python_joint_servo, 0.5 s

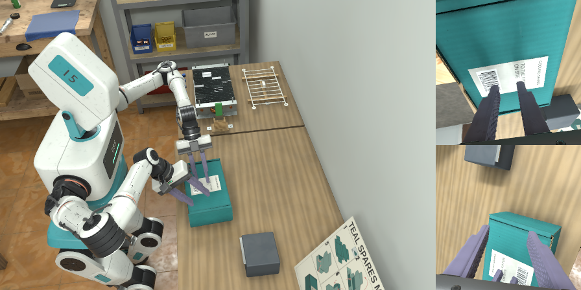R joints 126 42 -106 132 -97 71 -9, 434 -111 176, 53 11 -84, -83 -17 -54, 59. L joints 94 45 -91 118 -88 55 -6, 435 23 109, 18 -55 -82, 98 20 8, 27. Torso joints 278. Base. Camera 579 -938 1212, -6 72 -69, 100 3 -5
right.servo_j([2.202, 0.728, -1.858, 2.310, -1.695, 1.245, -0.150])
right.gripper.move(0.059)
left.servo_j([1.634, 0.784, -1.583, 2.063, -1.533, 0.962, -0.109])
left.gripper.move(0.027)
torso.move(0.278)
base.move(0.000, 0.000, 0.000)

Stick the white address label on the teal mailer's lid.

right.servo_j([2.197, 0.877, -1.879, 2.117, -1.508, 1.293, -0.543])
right.gripper.move(0.060)
left.servo_j([1.606, 0.786, -1.606, 2.088, -1.583, 0.934, -0.083])
